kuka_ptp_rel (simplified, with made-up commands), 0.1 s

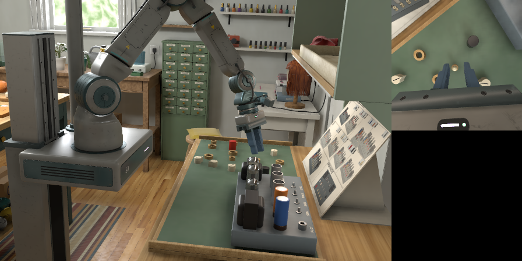R joints -43 34 -22 115 -10 22 63, 538 161 78, 30 -16 -94, -48 -88 0, 28. Torso joints 568. Base. Camera 545 -1118 496, -16 95 -28, 98 17 4

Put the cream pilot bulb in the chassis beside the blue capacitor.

PTP_REL {A1 -0.03, A2 0.06, A3 0.05, A4 -0.03, A5 0.00, A6 -0.03, A7 0.08}
